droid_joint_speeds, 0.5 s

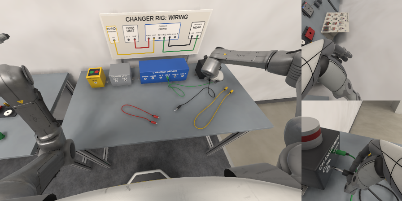R joints 65 65 -84 78 -133 73 -32, 693 -491 49, 44 0 -90, -10 -99 -5, 1, tips 18 38 123, 20 61 122, 7 49 68, -11 47 60. L joints 27 17 14 141 -17 -94 119, 557 450 441, 100 -6 5, -8 -95 31, 104, tips 9 10 133, 25 -112 135, 7 -113 135, -11 -113 131. Torso joints 757. Base. Head -7 53. Camera 129 -10 627, 60 -7 -80, -12 -99 0

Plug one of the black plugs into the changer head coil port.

[0.00, 0.07, -0.01, 0.02, 0.04, -0.17, -0.28, 1.00, 0.000, 0.000, -0.002, 0.000, 0.000, 0.000, 0.000, 0.000, 0.000, 0.000, 0.000, 0.000, 0.00, 0.00, 0.00, 0.00, 0.00, 0.00, 0.00, 0.00, 0.000, 0.000, 0.000, 0.000, 0.000, 0.000, 0.000, 0.000, 0.000, 0.000, 0.000, 0.000, 0.000, 0.000, 0.000, 0.000, 0.00, 0.00]
